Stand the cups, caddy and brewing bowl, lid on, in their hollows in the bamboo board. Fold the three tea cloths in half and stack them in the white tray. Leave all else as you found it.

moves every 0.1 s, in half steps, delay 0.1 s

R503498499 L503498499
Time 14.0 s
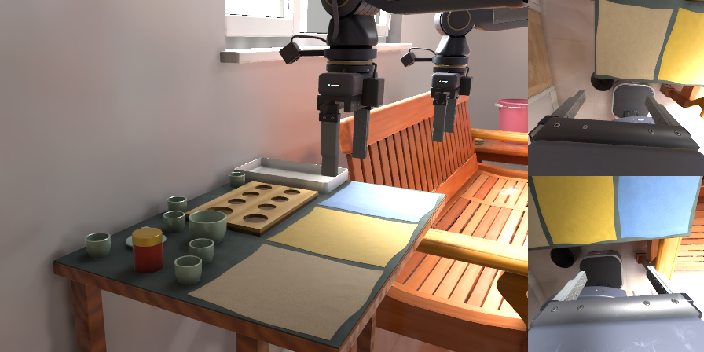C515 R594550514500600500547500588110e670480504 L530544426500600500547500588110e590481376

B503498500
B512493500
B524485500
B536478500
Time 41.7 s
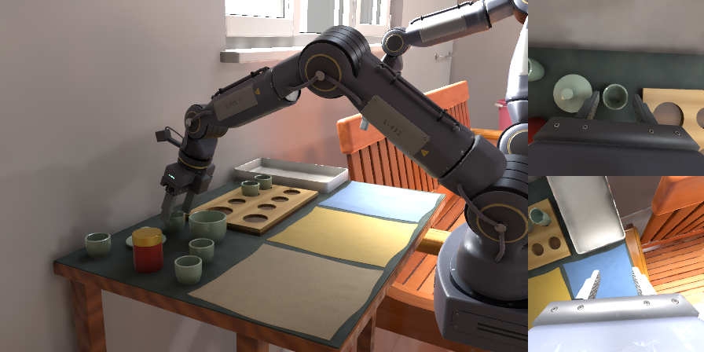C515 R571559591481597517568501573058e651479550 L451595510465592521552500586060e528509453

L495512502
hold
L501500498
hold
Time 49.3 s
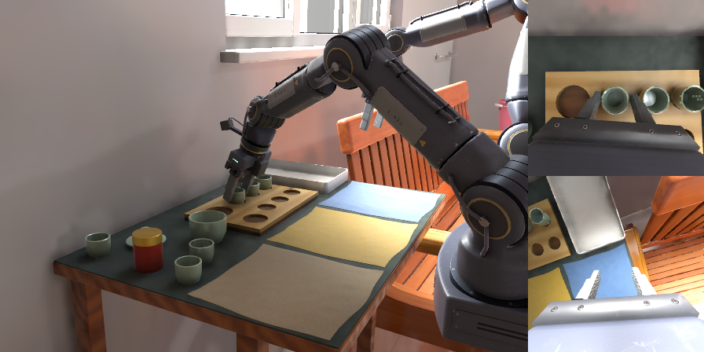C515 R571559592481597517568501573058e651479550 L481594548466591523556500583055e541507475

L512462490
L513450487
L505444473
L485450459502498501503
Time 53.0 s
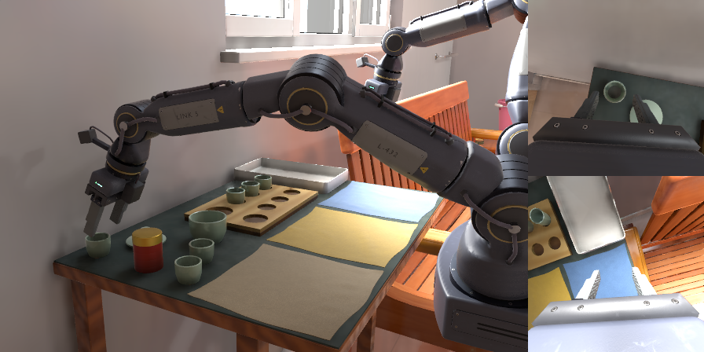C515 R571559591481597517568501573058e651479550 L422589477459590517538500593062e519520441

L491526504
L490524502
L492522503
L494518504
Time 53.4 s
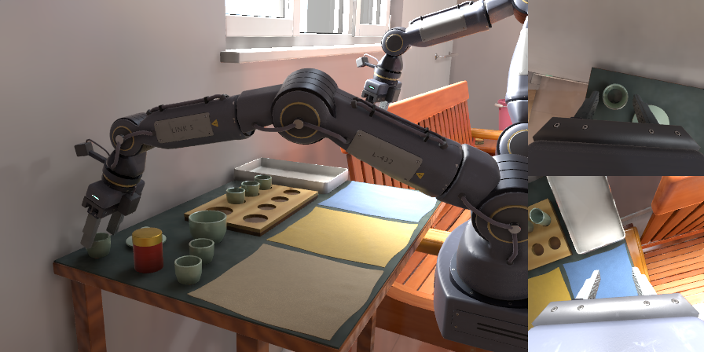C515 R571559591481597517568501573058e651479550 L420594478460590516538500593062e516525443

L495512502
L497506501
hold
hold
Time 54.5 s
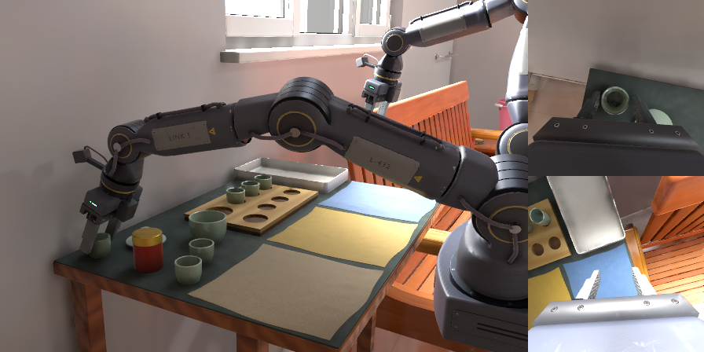C515 R571559591481597517568501573058e651479550 L419596478460590516538500593057e516528443

hold
L503498499499500502495
L501498498
L501498498502500501495
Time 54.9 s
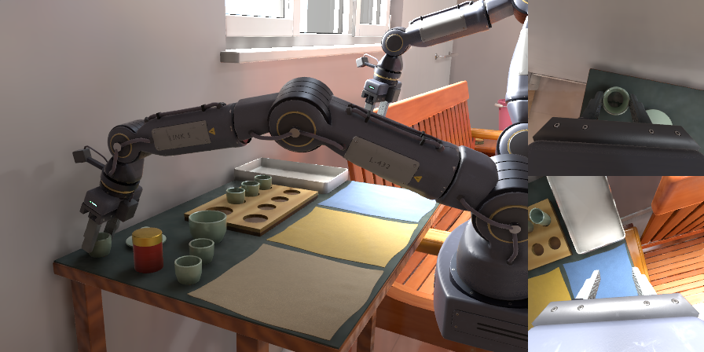C515 R571559591481597517568501573058e651479550 L419596478459590516538501593047e516527444

hold
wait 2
L503500499500500500495
hold
hold
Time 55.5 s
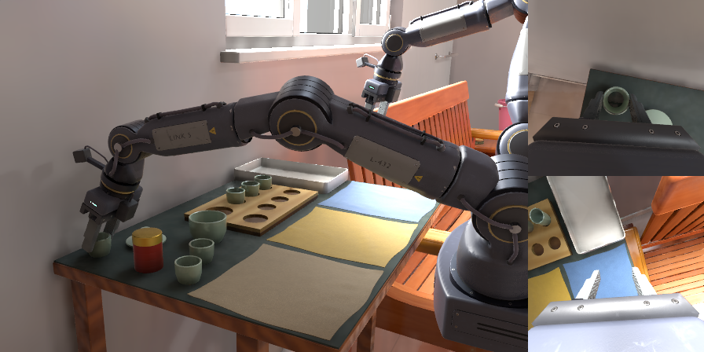C515 R571559591481597517568501573058e651479550 L419596478459590517538500593045e516527443

L503490499
L503480499
L503460499
L503448499
L503442499498502499500
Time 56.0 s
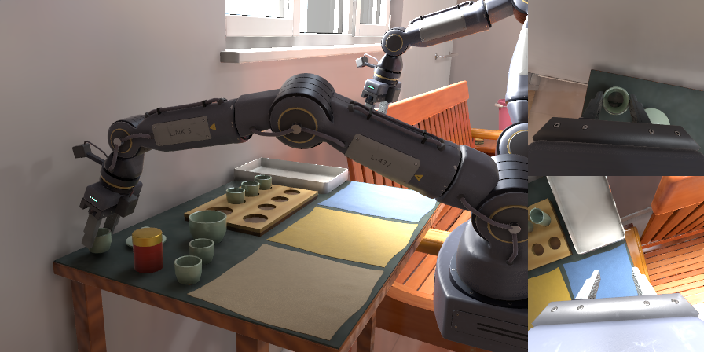C515 R571559591481597517568501573058e651479550 L419591478459590517538500593045e517525443

L505446503
L520448514
L535452529500502500500
L552468544500504500500
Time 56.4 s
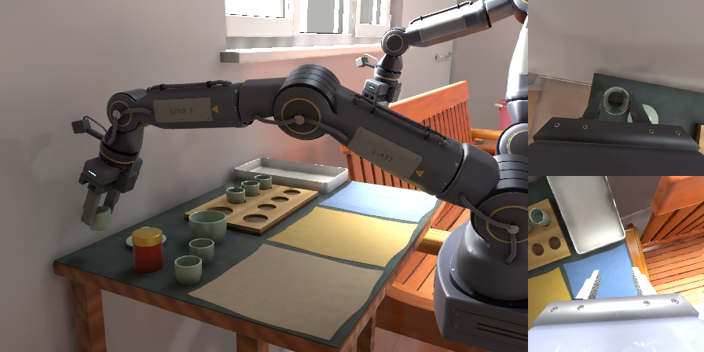C515 R571559591481597517568501573058e651479550 L422580480460590516539500592045e520519444

L561486556500506500500
L567494563500506500500
L569494564
L568492561500504500500e529464510
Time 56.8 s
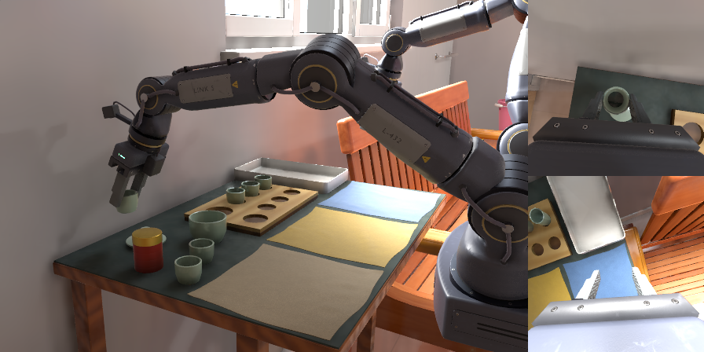C515 R571559591481597517568501573058e651479550 L434577492460590518542501591045e527508447

L568492561500506500500
L569494562500506500500
L570494565500506500500
L568492561501506498500
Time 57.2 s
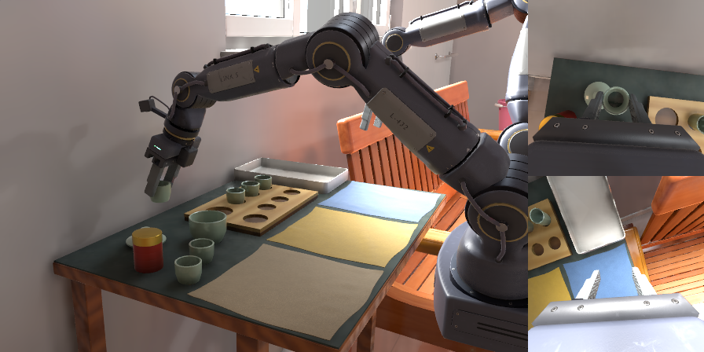C515 R571559591481597517568501573058e651479550 L449576505461590519545501589045e533502450

L566492560501506498500
L568496561500506500500
L569498562500506500500
L569498562
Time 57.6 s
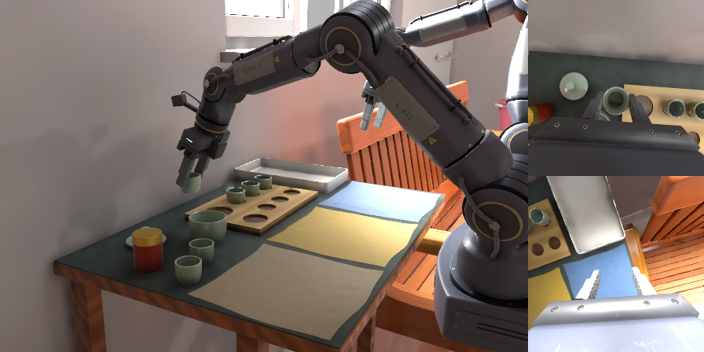C515 R571559591481597517568501573058e651479550 L462576518462590521549501587045e539498455

L568500561500504500500
L569504562500506500500
L569506559500506500500
L569506559500506500500
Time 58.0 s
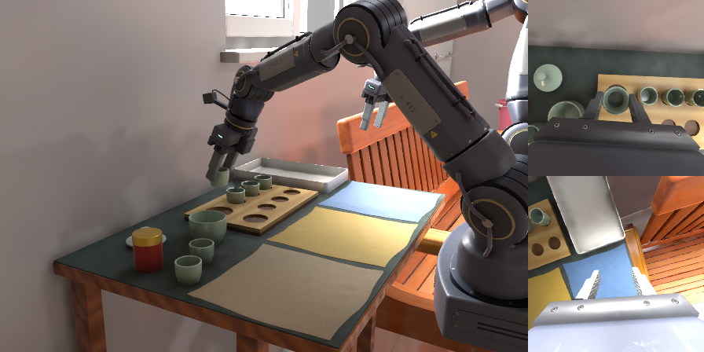C515 R571559592481597517568501573058e651479550 L477576532463590522552501585045e544496462

L567506559502506501500
L569508559502506501500
L569508559500506500500
L569508559
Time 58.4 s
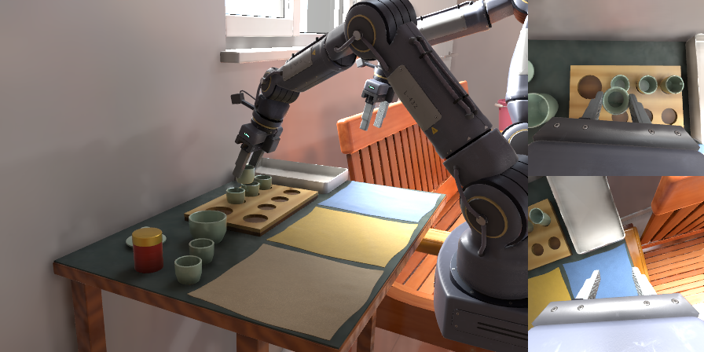C515 R571559592481597517568501573058e650479550 L491578545463590524556500583045e550495469

L566508560501504498500
L566508560502506501500
L567508559502506501500
L566512556500506500500
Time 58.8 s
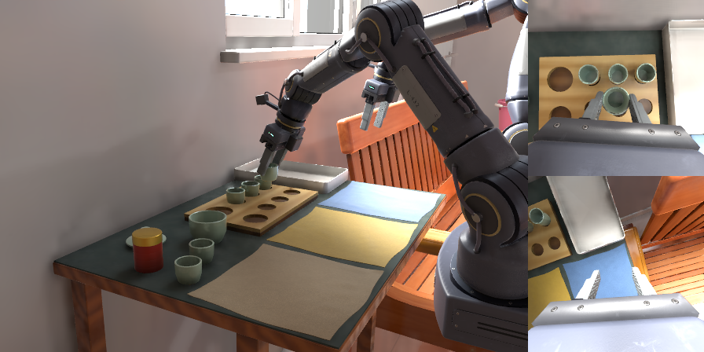C515 R571559592481597517568501573058e650479550 L505580558464590525558501581045e556497478

L558516550
L541528534500504500500
L524536519
L508534506
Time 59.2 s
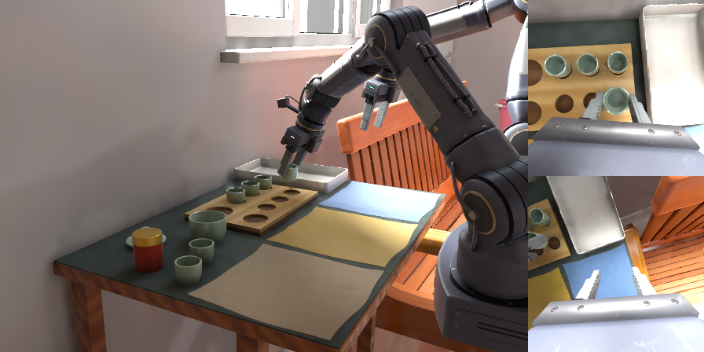C515 R571559592481597517568501573058e650479550 L515585567465590526561501579045e559500485

L504522502
L501510498
L501502498
hold
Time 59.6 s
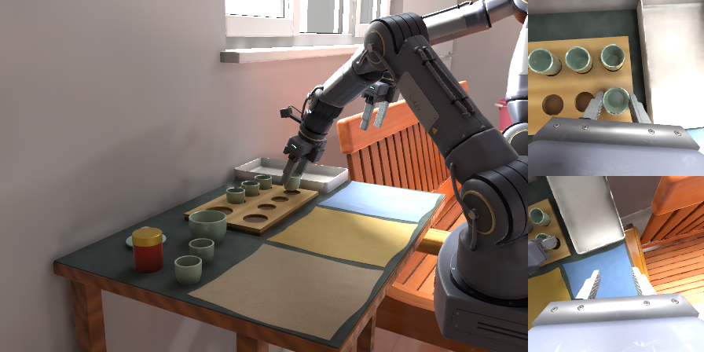C515 R571559592481597517568501573058e650479550 L516589568465590526561501579045e559502486

hold
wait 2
L500498496
L498498495
hold
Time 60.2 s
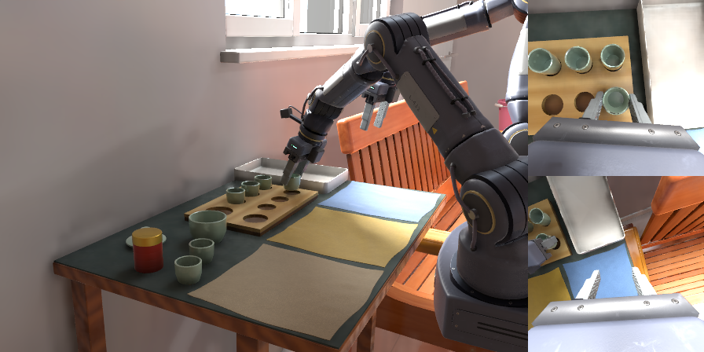C515 R571559592481597517568501573058e650479550 L516590568465590526561501579045e559501486

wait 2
L501500498
L503502499
L503506499503498499500
L502508501
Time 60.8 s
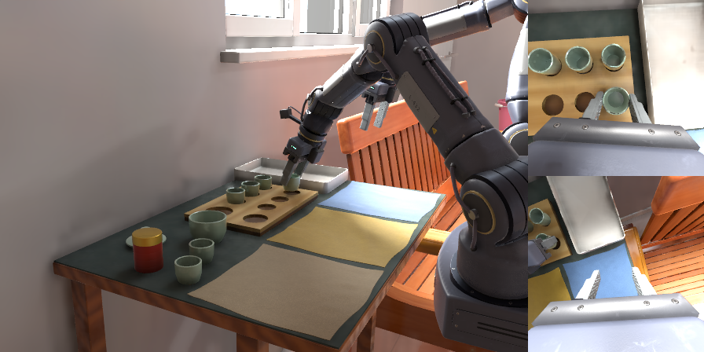C515 R571559592481597517568501573058e650479550 L516590568465590526561500579045e559502487

L501508498
L501506498
L501506498
L501506498
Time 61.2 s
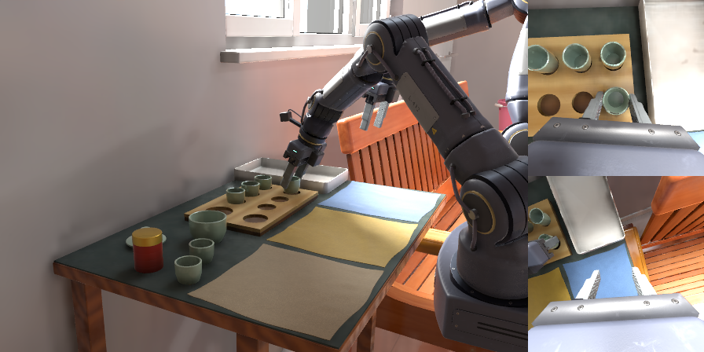C515 R571559592481597517568501573058e650479550 L516592568465590527560500580045e559502487

L499508497
L500508496
L502506496
L501504498
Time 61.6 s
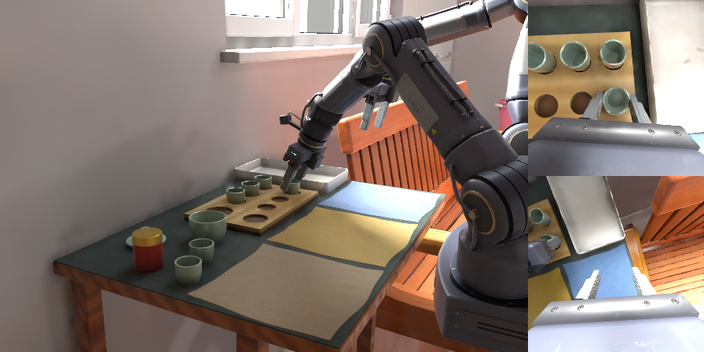C515 R571559592481597517568501573058e650479550 L516594568465590527560500580045e559503488

L501506498
L501498498
hold
hold
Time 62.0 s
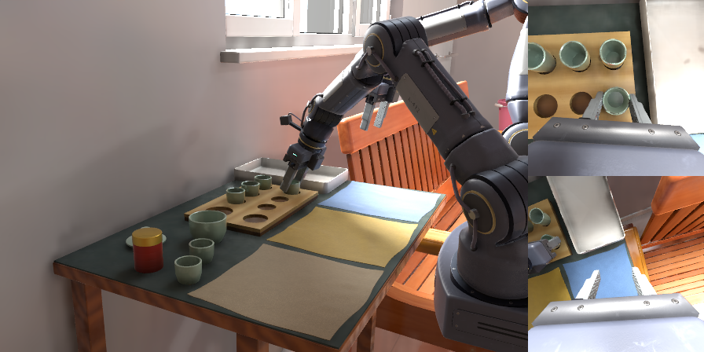C515 R571559592481597517568501573058e650479550 L516594568465590527560500580045e559503488

hold
hold
hold
L501498498500500500510
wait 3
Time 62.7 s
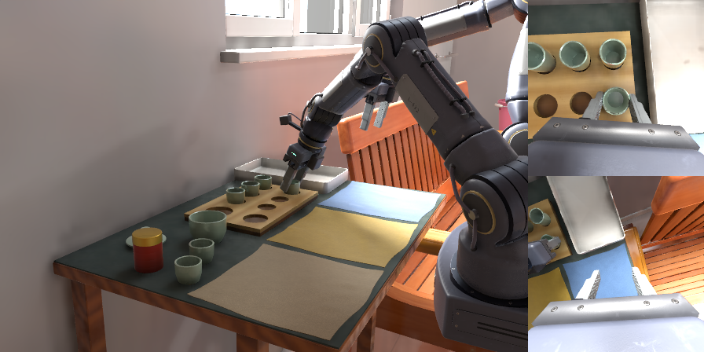C515 R571559592481597517568501573058e650479550 L516594568466590526560500580055e559503488

hold
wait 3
L504490496
L508478493
L513462488
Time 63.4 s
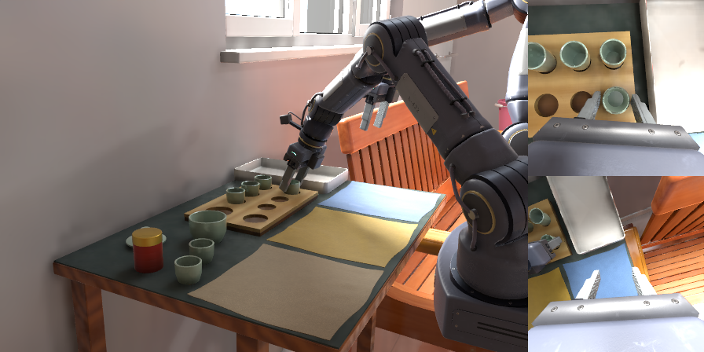C515 R571559592481597517568501573058e650479550 L516592568466590526560500580055e560502487

L515450483
L509446469
L497450449500498500500
L478464424498496499500
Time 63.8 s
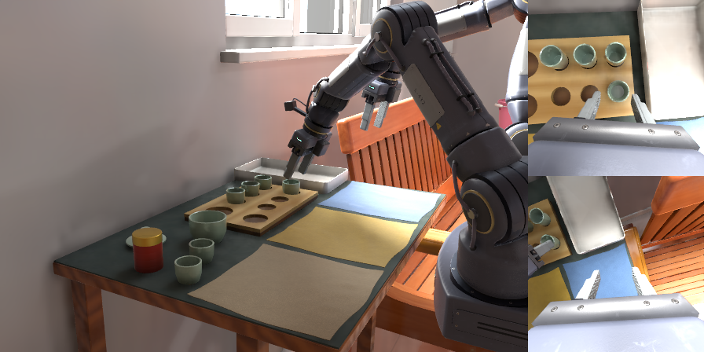C515 R571559592481597517568501573058e650479550 L518582561465590527560500580055e561495479

L462478407497496496503
L456488401497494496500
L457488400497494496500
L459488400497496496500
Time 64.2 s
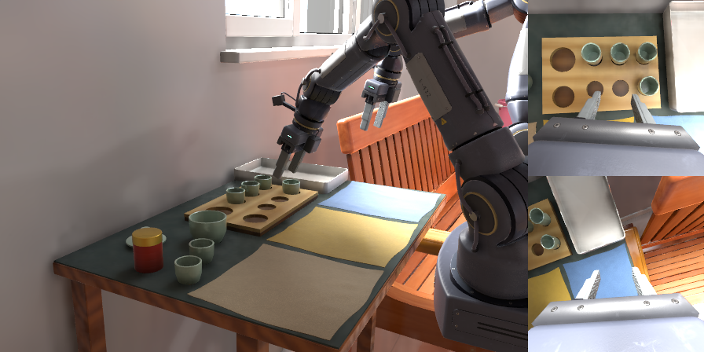C515 R571559592481597517568501573058e650479550 L510579542466591524557500582058e558488465

L455488399497496496500
L457490400497494496500
L455490399497494496503
L455492399497494496500
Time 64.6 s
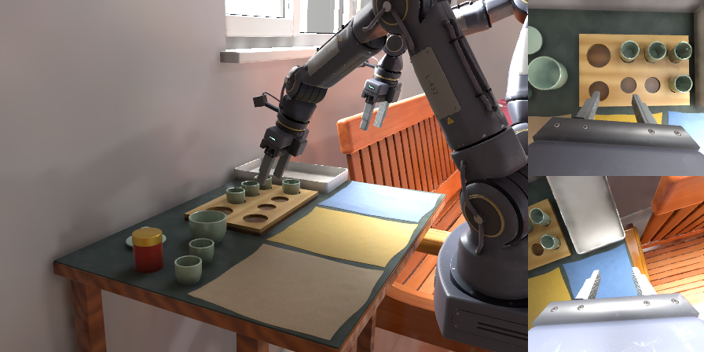C515 R571559592481597517568501573058e650479550 L500576521468592521554499584061e556484450

L454496400496494496500
L454502400496494496500
L453506402496494496500
L450514403497492496500
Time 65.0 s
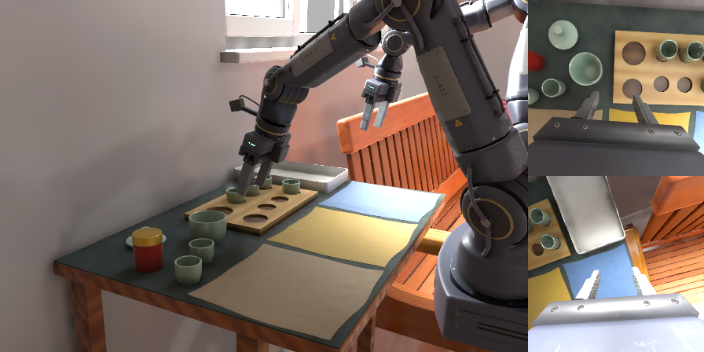C515 R571559591481597517568501573058e650479550 L490577500470594517551500586061e554484439

L448518404498492495500
L449520407496492494500
L450520409496492494500
L458520420497494496500
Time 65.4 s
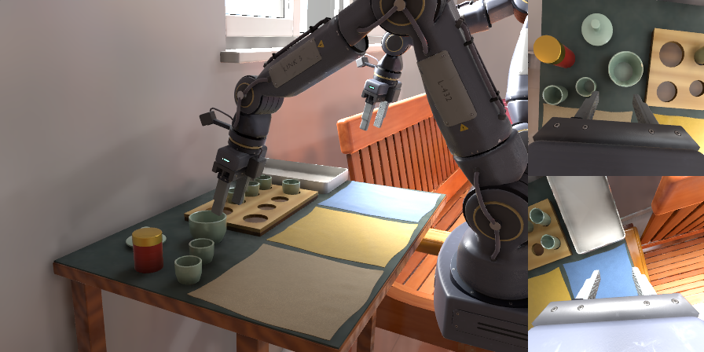C515 R571559591481597517568501573058e650479550 L479581481473595514545500589061e550486433

L466516434497494496500
L477508457
L487504473
L496502487
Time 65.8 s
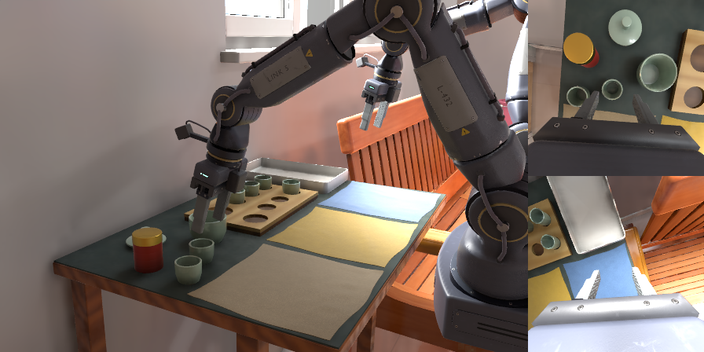C515 R571559591481597517568501573058e650479550 L474584471475596512543500590061e547488430

hold
L500498500
hold
hold
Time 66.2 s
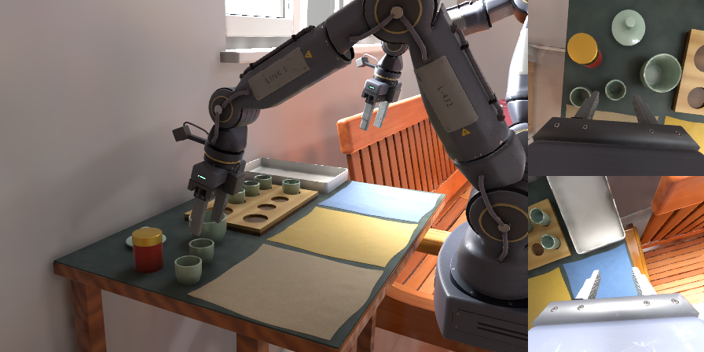C515 R571559591481597517568501573058e650479550 L473584470475596512543500590061e547488430

L502504501
L500512500
L497524501498498499500
L496530503
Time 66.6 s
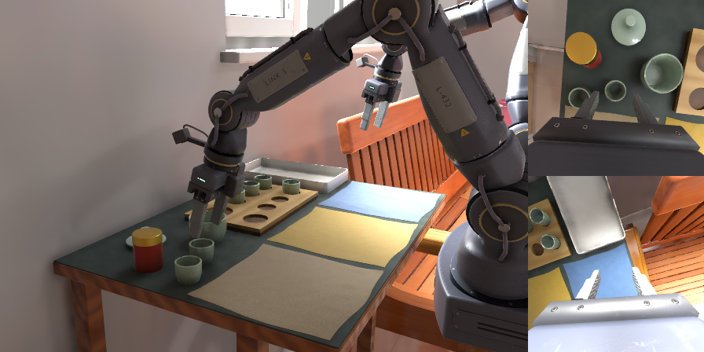C515 R571559591481597517568501573058e650479550 L473587470475596512543500590061e546489431

L496530504
L496528500
L496526500
L495524502
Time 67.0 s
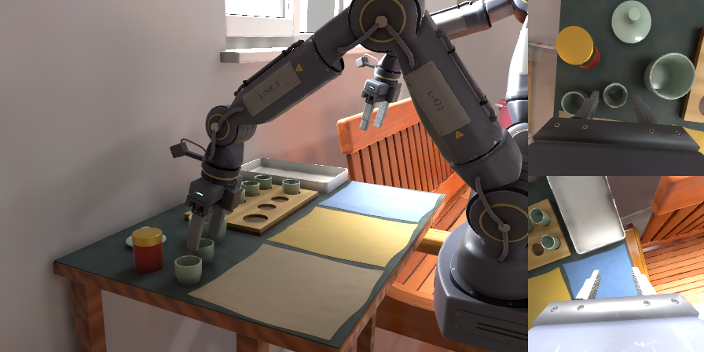C515 R571559591481597517568501573058e650479550 L471593471475596511542500591061e542491433

L496520503
L497514501
hold
L500502500
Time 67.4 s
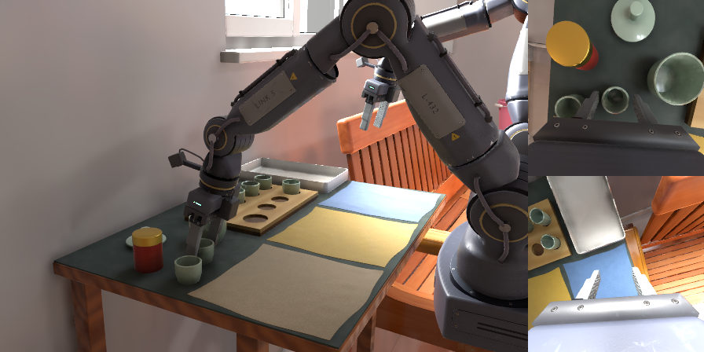C515 R571559591481597517568501573058e650479550 L471597471475596511542500591061e540493434

L500498500
hold
hold
hold
L502498501
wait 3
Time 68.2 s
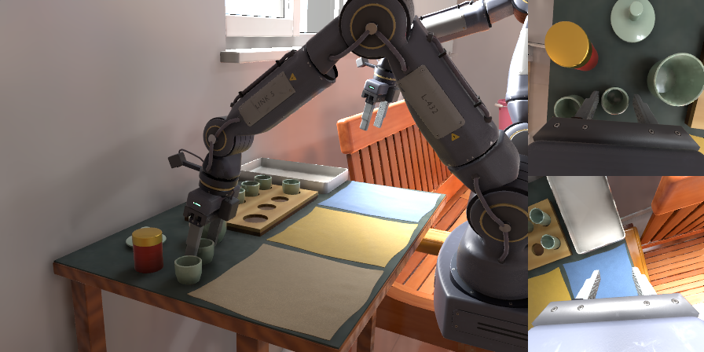C515 R571559591481597517568501573058e650479550 L471597471475596511542500591061e540493434

L503498499500500500495
hold
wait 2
L501500498500500500495
hold
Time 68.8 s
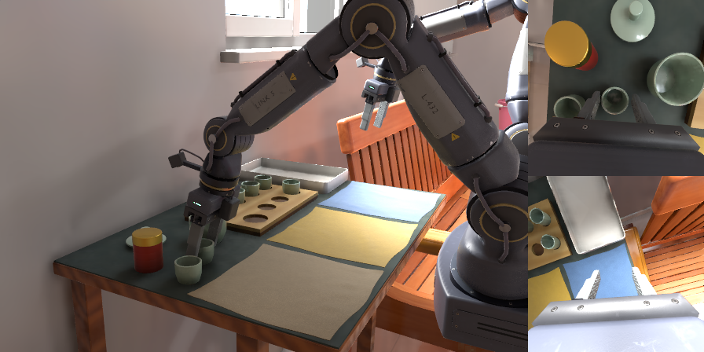C515 R571559591481597517568501573058e650479550 L471597471475596511542500591051e540493434

L500498500500500500495
L502498501
L502498501500500500495
hold
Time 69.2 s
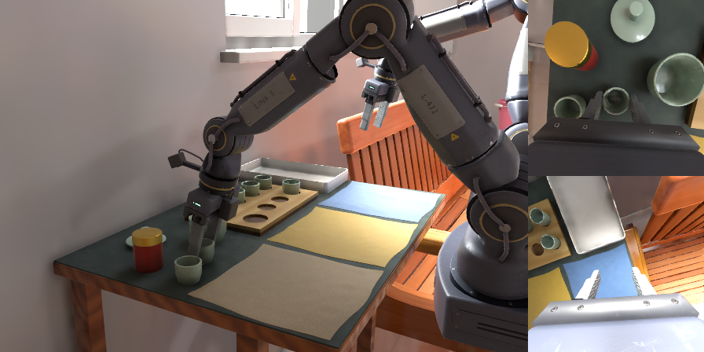C515 R571559591481597517568501573058e650479550 L471597472475596511542500591045e540493434

hold
hold
L503498499502500501495
hold
L501498498500500500500
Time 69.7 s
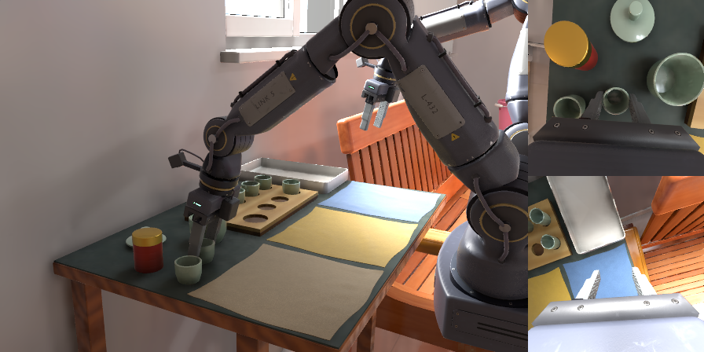C515 R571559591481597517568501573058e650479550 L471597472475596512542500591045e540493434

hold
hold
L503490499
L503478499
